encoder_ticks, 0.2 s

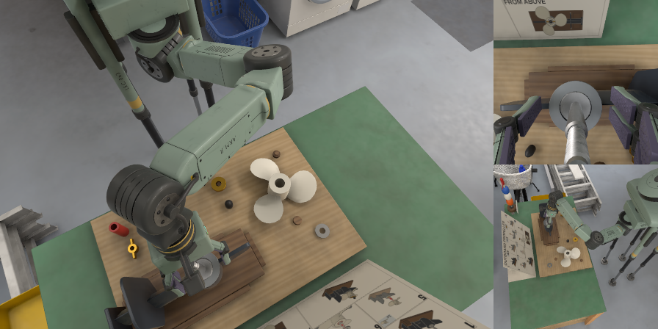R joints -30 110 72 88 84 99 -57, 777 -162 173, 29 -2 -96, -7 -100 0, 84. Torso joints 615. Base. Camera 863 -102 736, -37 20 -91, 51 86 -2
1708,3304,2869,3052,3002,3169,1394,84,615,0,0,2048

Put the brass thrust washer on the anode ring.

1697,3306,2853,3074,2994,3180,1379,84,613,0,0,2048
